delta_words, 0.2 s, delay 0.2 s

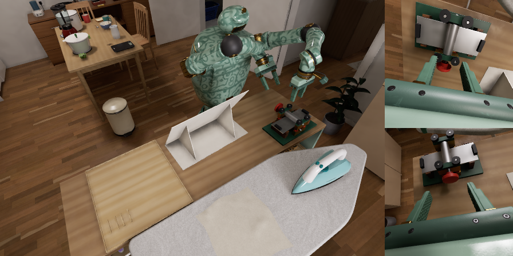R 391 707 981, 37 71 -60, -86 1 -52, 70. L 472 688 847, 0 100 0, -85 0 -52, 46. Base. Camera 889, -5 72 69, 100 6 0

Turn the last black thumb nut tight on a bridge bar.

R left 2 up 7 away 3 tipaway 0 L down 1 tipaway 0 B500500500
